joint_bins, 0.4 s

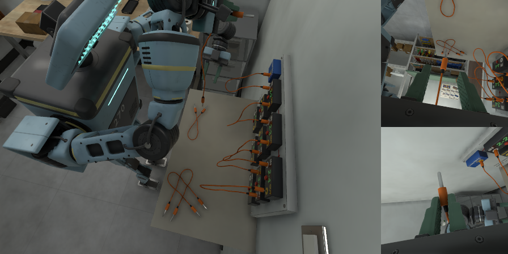R joints 113 -7 -41 81 55 -89 99, 450 149 609, 62 64 -45, 0 -58 -81, 13. L joints 104 64 -87 105 137 -72 116, 407 208 287, -12 -74 -66, 99 -17 0, 43. Torso joints 510. Base. Camera 449 -366 896, -10 46 -88, 98 22 0

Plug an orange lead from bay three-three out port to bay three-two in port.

128 128 128 128 128 128 128 0 128 128 128 128 128 128 128 100 128 128 128 128
